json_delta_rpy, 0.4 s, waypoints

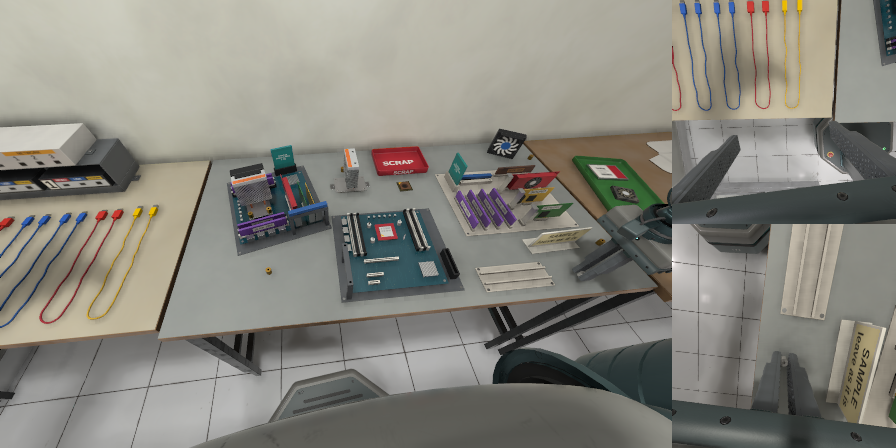R 282 -642 29, 0 0 -100, 99 -10 0, 10. L 426 491 306, 0 0 -100, 3 -100 0, 128. Base. Head -12 52. Camera 126 -16 565, 61 -12 -79, -20 -98 0

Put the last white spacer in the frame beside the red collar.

{"right": {"position": {"x": 34.2, "y": 68.4, "z": 34.1}, "rotation": {"roll": 0.1, "pitch": 0.3, "yaw": 0.3}, "grip": 0.00}, "left": {"position": {"x": -0.2, "y": 0.8, "z": 0.2}, "rotation": {"roll": -0.1, "pitch": 0.0, "yaw": 0.0}}, "base": {"forward": -0.1, "left": 0.1, "turn_left": 0.0}}
